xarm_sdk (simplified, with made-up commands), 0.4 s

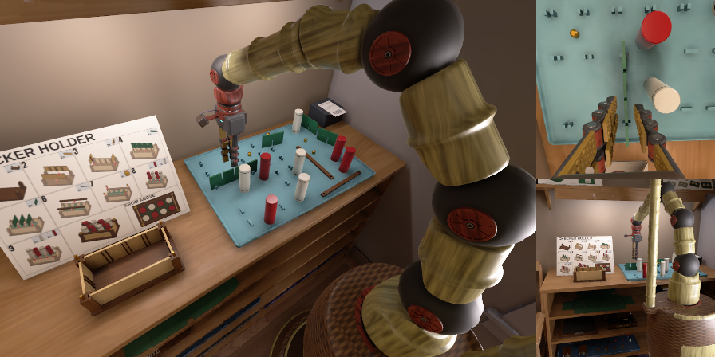R 629 155 914, 0 0 -100, -100 -8 0, 24. Base. Camera 58 383 1458, 58 -38 -72, -49 -87 7
arm.set_servo_cartesian([628.8, 155.0, 913.8, -179.9, 0.0, -85.7])
arm.set_gripper_position(154)
base.move(0.0, 0.0, 0.0)

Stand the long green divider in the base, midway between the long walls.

arm.set_servo_cartesian([628.9, 154.9, 882.1, -179.8, 0.0, -85.7])
